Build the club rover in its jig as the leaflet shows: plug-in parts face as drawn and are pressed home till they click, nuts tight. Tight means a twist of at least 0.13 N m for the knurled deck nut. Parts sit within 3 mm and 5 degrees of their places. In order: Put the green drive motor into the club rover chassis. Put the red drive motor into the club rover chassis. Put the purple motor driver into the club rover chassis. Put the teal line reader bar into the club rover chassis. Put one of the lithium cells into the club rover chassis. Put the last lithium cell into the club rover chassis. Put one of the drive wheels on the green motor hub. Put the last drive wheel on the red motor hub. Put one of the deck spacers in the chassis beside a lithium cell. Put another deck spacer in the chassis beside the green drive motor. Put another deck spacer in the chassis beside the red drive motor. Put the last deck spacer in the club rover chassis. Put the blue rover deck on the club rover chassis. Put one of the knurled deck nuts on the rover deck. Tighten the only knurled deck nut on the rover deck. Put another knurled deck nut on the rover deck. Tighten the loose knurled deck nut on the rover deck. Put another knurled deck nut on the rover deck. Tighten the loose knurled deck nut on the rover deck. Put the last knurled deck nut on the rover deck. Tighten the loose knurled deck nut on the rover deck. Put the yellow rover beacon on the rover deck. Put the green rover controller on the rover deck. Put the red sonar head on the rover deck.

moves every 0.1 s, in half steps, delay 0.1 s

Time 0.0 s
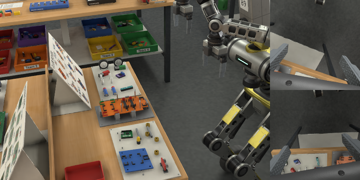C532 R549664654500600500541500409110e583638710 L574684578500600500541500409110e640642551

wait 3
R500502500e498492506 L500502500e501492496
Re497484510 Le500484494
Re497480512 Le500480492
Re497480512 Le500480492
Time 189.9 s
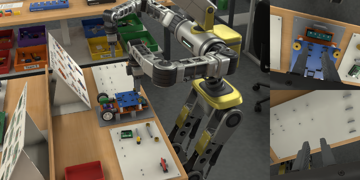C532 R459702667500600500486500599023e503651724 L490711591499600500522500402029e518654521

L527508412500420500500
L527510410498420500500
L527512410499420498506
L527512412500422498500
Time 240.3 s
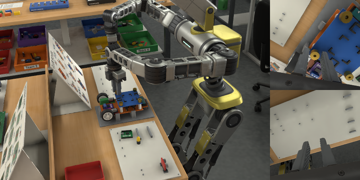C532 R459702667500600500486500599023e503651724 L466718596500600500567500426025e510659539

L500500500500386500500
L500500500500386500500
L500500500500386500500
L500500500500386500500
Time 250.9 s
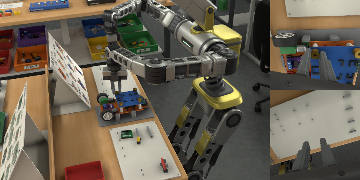C532 R459702667500600500486500599023e503650724 L466718596500600500600500498018e510660539

L500500500500614500500
L500500500500614500500
L500500500500616500500
L502500500500592500500
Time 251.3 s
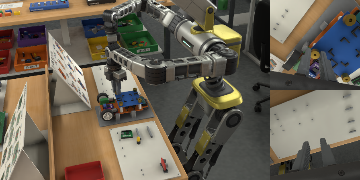C532 R459702667500600500486500599023e503650724 L466717596500600500558500419018e510660539

L502500500500546500500
L500500500500512500493
hold
hold
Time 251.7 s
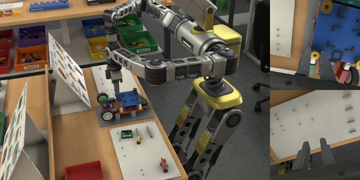C532 R459702667500600500486500599023e503650724 L466717596500600500520500402018e510661539

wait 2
L500500500500528500500
L500500500500554500500
L500500500500542500500
hold
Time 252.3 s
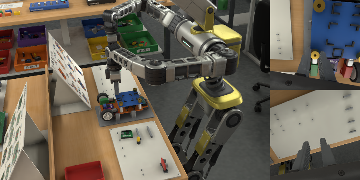C532 R459702667500600500486500599023e503650724 L466717596500600500502500400017e510661539

hold
hold
L500500500500530500500
L500500500500554500500
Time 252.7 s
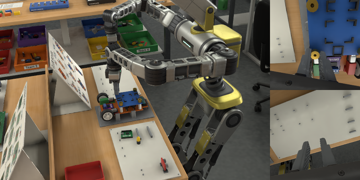C532 R459702667500600500486500599023e503650724 L466717596500600500495500400017e510661539

L500500500500544500500
L500500500500518500504
hold
hold
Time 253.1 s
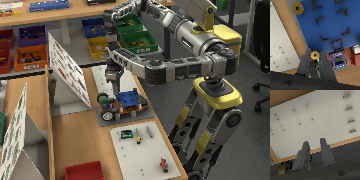C532 R459702667500600500486500599023e503650724 L466717596500600500469500405018e510661539

hold
hold
L500500500500500500511
hold
hold
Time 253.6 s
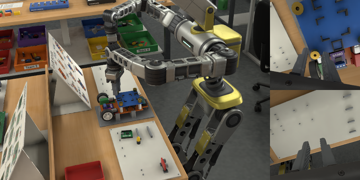C532 R459702667500600500486500599023e503650724 L466717596500600500469500405029e510661539

hold
L500492498
L501478496
L507468477500492500500
L521470443500478500500
L530478415500468500500
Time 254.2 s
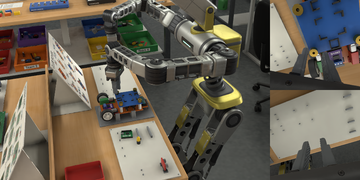C532 R459702667500600500486500599023e503650724 L467714594500600500471500404029e511659537

L535492403500464500500
L535502403500464500500
L535508403499464498500
L535512401499464498503e558500425
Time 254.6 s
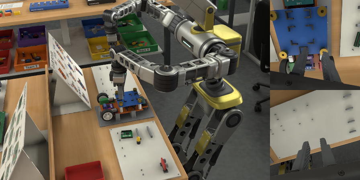C532 R459702667500600500486500599023e503650724 L472711577499600500492500400029e519658519

L535514401500462498500e564500428
L533514403500464500500
L532518405500466500500
L531520409500466500500
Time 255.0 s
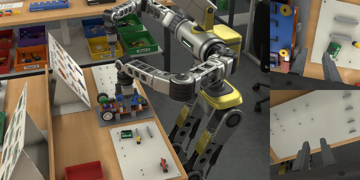C532 R459702667500600500486500599023e503650724 L480714554500600500522500403032e532658503

L531520411499466498500
L530524416499468498500
L528532422500470500500
L523536437500478500500
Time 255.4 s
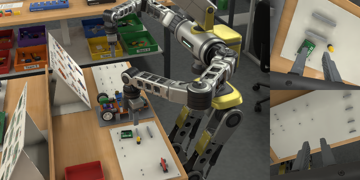C532 R459702667500600500486500599023e503650724 L487718535500600500546500411032e546661494

L513534460500486500500
L506524481
L501512494498498500500
L500502500
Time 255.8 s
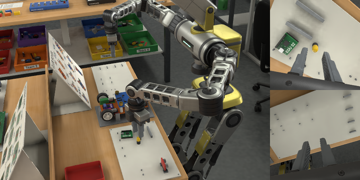C532 R459702667500600500486500599023e503650724 L490725525500600500556500417032e553664490

hold
hold
L500508500
L500518500
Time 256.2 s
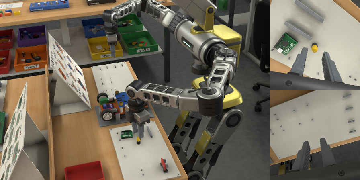C532 R459702667500600500486500599023e503650724 L490725525500600500556500417032e553664490

L500532500
L500538502
L500532502
L500522500
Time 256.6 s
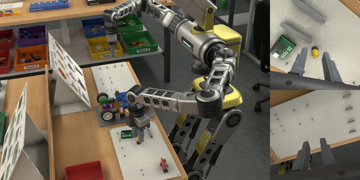C532 R459702667500600500486500599023e503650724 L490732525500600500556499417032e553666491

L500510500
hold
L500500500
L500500500500498500468
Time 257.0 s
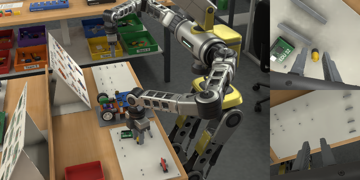C532 R459702667500600500486500599023e503650724 L490734525500600500556500417032e552667491

hold
hold
hold
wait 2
L500484500
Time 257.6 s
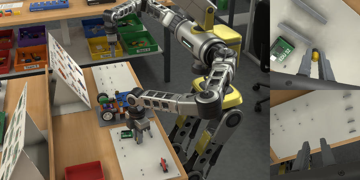C532 R459702667500600500486500599023e503650724 L490734525500600500557500418015e552667491

L499466504e498480500
L491444521502492500500
L484432542500482500500
L477434564500472500500
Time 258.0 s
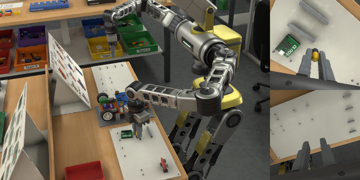C532 R459702667500600500486500599023e503650724 L489726528500600500560500420015e552664491

L472448578500466500500
L469460583500464500500
L469470583500464500500
L468476585500464500500
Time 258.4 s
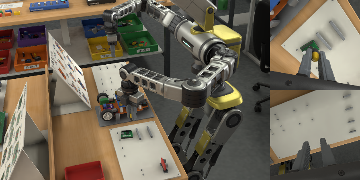C532 R459702667500600500486500599023e503650724 L483715545500600500578500437015e540660497

L469482583500464500500
L470484584502466500500e444484555
L471486582502466500500
L472490578500466502500
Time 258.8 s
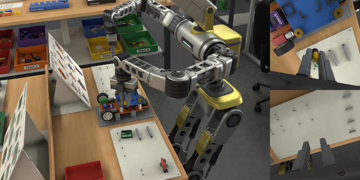C532 R459702667500600500486500599023e503650724 L477711563500600500591500459015e527657508

L472496576500468502500
L473500572502468500500
L475508566502470500500
L481518549500480500500
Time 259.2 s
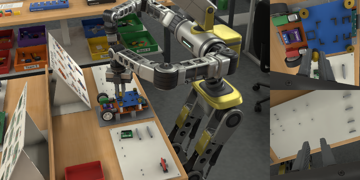C532 R459702667500600500486500599023e503650724 L471710578500600500598500482015e518656521

L489524528500490500500
L495516511
L500506502500498502500
hold
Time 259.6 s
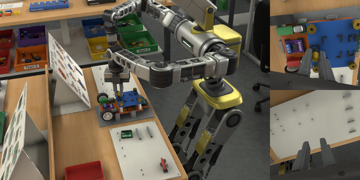C532 R459702667500600500486500599023e503650724 L469714584500600500599500490015e514658528

hold
L500502500
L500506502
L500510502
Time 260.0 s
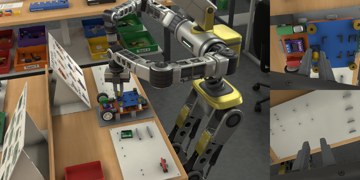C532 R459702667500600500486500599023e503650724 L469714584500600500599500490015e514658528

L500510500
L500510498
L500512500
L500508500
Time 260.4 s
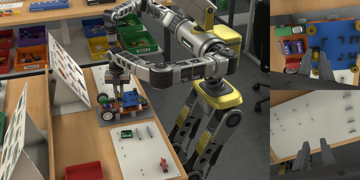C532 R459702667500600500486500599023e503650724 L469716584500600500599500490015e514659528

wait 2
L500516500
L500524500
L500524500
L500522500
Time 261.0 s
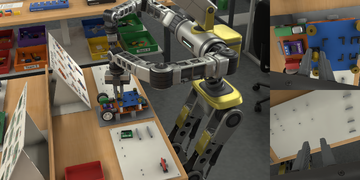C532 R459702667499600500486500599023e503650724 L469717584499600500599501490015e514659528

L500514500
L500506500
L500504500
hold
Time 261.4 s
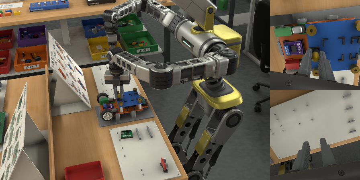C532 R459702667500600500486500599023e503650724 L469717584500600500599500490015e514659528

hold
hold
L500504500500500500511
hold
hold
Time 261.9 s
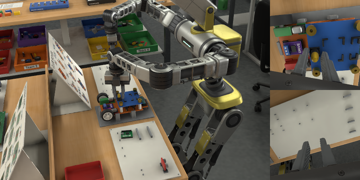C532 R459702667500600500486500599023e503650724 L469717584500600500599500490025e514659528

hold
L500498500
L500484500
L500468498
L504452484500498500500
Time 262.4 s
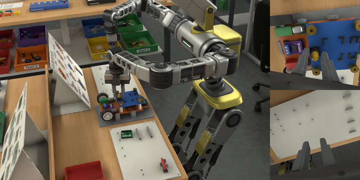C532 R459702667500600500486500599023e503650724 L469715584500600500599500490026e514659528

L507446463500496500500
L511460433500492500500
L519484410500490498500
L519502398500488498500
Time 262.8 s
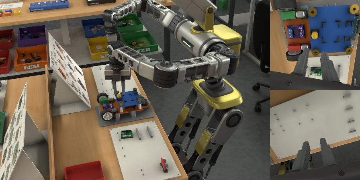C532 R459702667500600500486500599023e503650724 L471706574500600500600500494026e518654522

L519512398500488500531
L520524404500490500500
L519534410500490500500
L514548421500490500500
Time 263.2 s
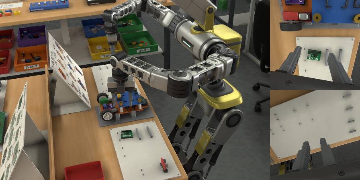C532 R459702667500600500486500599023e503650724 L475709553500600500600500502057e529656507

L511558435498492500500e533520471
L511568453e523522481
L505570468500498500500
L504560484
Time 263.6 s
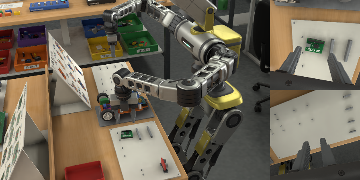C532 R459702667500600500486500599023e503651724 L477722540500600500600500507057e537661500

L501544494
L500522500
hold
L500500500
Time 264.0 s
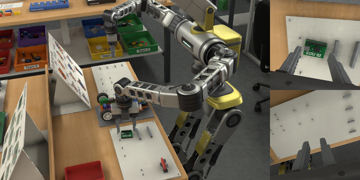C532 R459702667500600500486500599023e503650724 L478730539500600500600500507057e537665499

hold
L500502500
L500512500
L500526502
L500530502
L500526500
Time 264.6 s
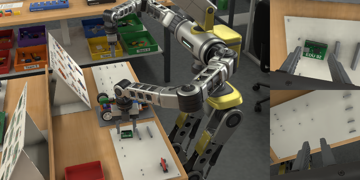C532 R459702667500600500486500599023e503650724 L478732539500600500600500507057e537666499

L500516500
hold
hold
L500498500500498500460
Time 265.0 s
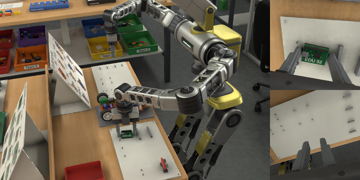C532 R459702667500600500486500599023e503650724 L478736539500600500600500507057e537668500

L500498500500498500460
L500500500500500500460
L500500500500500500490
L500500500500500500490
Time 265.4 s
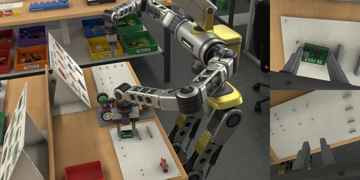C532 R459702667500600500486500599023e503650724 L478736539500600500600500508049e537668500

L500500500500500500490
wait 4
L500484500
L500466502500498500500
L499438512500488500500
L501422523500476500500
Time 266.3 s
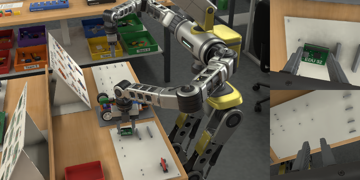C532 R459702667500600500486500599023e503650724 L478731539500600500600500510049e537667500

L500418543500456500500
L503432560500438498500
L502450570500430498500e469468528
L502466572500426500500
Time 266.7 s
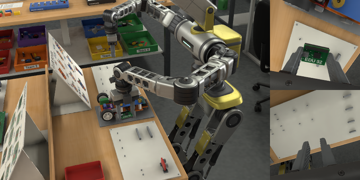C532 R459702667500600500486500599023e503650724 L478716549500600500590500544049e534660502

L500478572500426500500
L500486570500426500500
L500492570500426500500
L503496568500428500500
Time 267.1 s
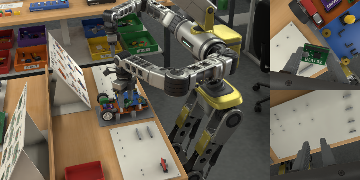C532 R459702667500600500486500599023e503650724 L478711564500600500554500584049e527656509

L501498566502430500500
L502502564502432500500
L502508562500434500500
L501516558500440500500
